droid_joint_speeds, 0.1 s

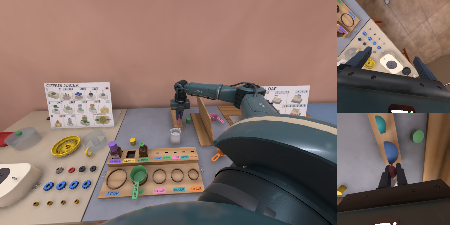R joints 71 66 -80 79 -96 81 46, 480 -459 99, 0 0 -100, -55 -83 0, 15. L joints 126 60 -99 95 -69 111 -142, 420 332 401, -1 0 -100, 0 100 0, 110. Torso joints 483. Base. Head -40 38. Camera 96 -55 564, 61 -50 -61, -64 -77 0

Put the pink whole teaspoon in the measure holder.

[0.01, 0.01, 0.01, 0.01, 0.00, 0.02, 0.00, 1.00, 0.00, 0.00, 0.00, 0.00, 0.00, 0.00, 0.00, 0.00, 0.000, 0.000, 0.000, 0.00, 0.00, 0.00]
